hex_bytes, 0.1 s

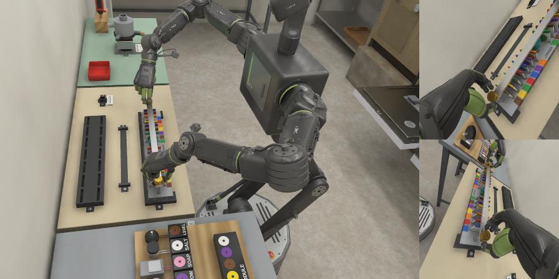R -172 843 1151, -1 100 0, -12 0 -99, 32, tips 14 23 124, 24 69 125, 6 71 125, -10 42 57, -22 41 52. L -86 845 731, -1 100 0, 97 1 -24, 29, tips 15 -25 123, 24 -69 125, 6 -69 125, -10 -42 61, -21 -41 55. Base. Camera 947, 6 67 74, 100 -9 0

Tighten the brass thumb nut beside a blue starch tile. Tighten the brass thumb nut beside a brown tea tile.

8037F080B8118015BCA408008008008017F87F3800800800800800800800800800800800800800800800A1D8007EB80D80080080080081C801800800800800800800800800800
